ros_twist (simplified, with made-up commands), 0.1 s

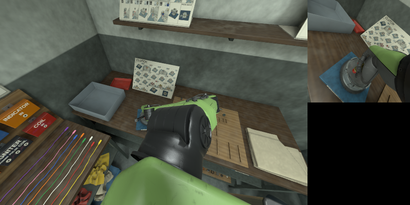R 298 -405 97, 2 -2 -100, 64 -77 3, 0, tips 18 40 105, 20 51 107, 6 44 68, -10 41 61. Base. Head -66 52. Camera 80 -68 766, 25 -56 -79, -91 -41 0

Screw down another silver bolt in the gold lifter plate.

twist: {linear: {x: 0.000, y: 0.000, z: 0.000}, angular: {x: 0.01, y: 0.01, z: -0.03}}
gripper: {position: 0.003}
thumb: {thumb_x: 0.000, thumb_y: -0.029, thumb_z: 0.007}
index: {index_x: -0.002, index_y: 0.042, index_z: 0.007}
middle: {middle_x: 0.000, middle_y: 0.000, middle_z: 0.025}
ring: {ring_x: 0.000, ring_y: -0.005, ring_z: 0.021}
cmd_vel: {linear: {x: 0.000, y: 0.000}, angular: {z: 0.00}}
head: {pan: 0.00, tilt: 0.00}
